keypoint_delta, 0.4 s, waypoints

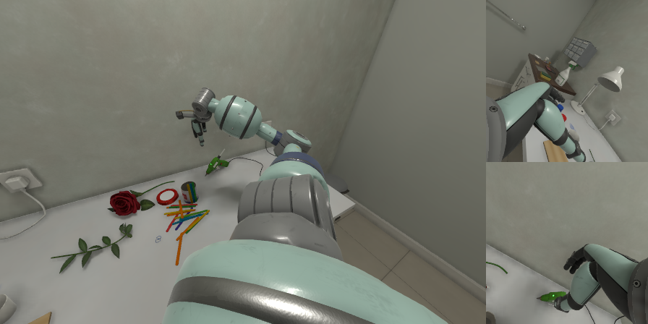R -184 312 640, -2 100 9, -42 -9 90, 58, tips 15 10 124, 23 83 125, 6 83 125, -10 40 66. L -447 343 -55, -33 31 89, 94 6 33, 72, tips 15 12 123, 16 -105 124, 6 -44 74, -10 -40 66. Camera 555, 1 56 83, 100 -1 0

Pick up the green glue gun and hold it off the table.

R474582529596472566567480538t500500500i500500500m500500500r501500500 L500500500496500499504500502t500500500i500500500m500500501r500500500
